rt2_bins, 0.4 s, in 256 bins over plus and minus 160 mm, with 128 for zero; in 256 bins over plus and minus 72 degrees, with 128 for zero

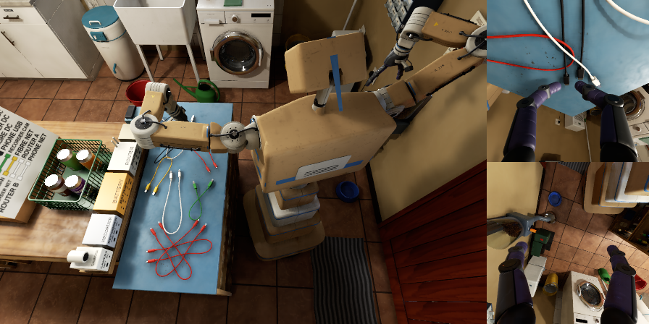R 227 -439 253, 0 0 -100, 0 100 0, 126, tips 0 -74 146, 0 74 147. L 357 447 76, 14 -27 -95, 88 47 0, 21, tips 0 19 146, 0 -19 147. Base. Camera -453 344 1077, 47 -9 -88, -24 -97 -3

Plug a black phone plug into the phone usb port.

0 128 128 128 128 128 128 0 128 128 128 128 128 128 128 123 121 128 127 129 212 128 128 128 128 128 128 128 128 128
